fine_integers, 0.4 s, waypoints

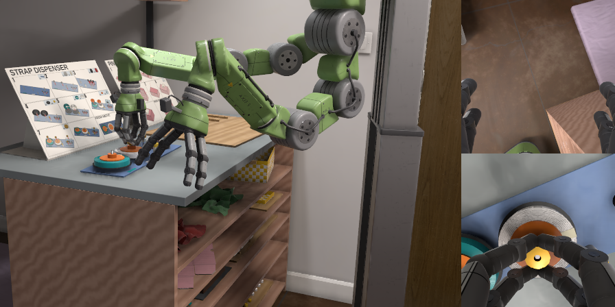R 664 -1 65, -1 0 -100, -53 -85 1, 0, tips 19 -7 146, 18 6 145, -18 6 146, -18 -7 146. L 425 542 132, 30 29 -91, 82 -57 8, 126, tips 18 74 147, 18 -74 147, -18 -74 147, -18 74 147. Base. Camera 182 1621 449, 10 -96 -24, -99 -11 3
66434,-78,6536,30163,-8611,-108,0,1882,-663,14569,1842,597,14544,-1842,556,14585,-1842,-696,14579,42532,54182,13236,-26079,-13859,-6220,12610,1842,7399,14658,1842,-7407,14654,-1842,-7407,14654,-1842,7407,14654,0,0,0

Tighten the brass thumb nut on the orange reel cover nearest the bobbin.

66438,-53,6541,23452,-20858,-137,0,1854,164,14252,1842,-498,14118,-1842,-693,14057,-1842,559,14051,42525,54178,13239,-26080,-13860,-6213,12610,1842,7401,14657,1842,-7407,14654,-1842,-7407,14654,-1842,7409,14653,-3,-2,-2
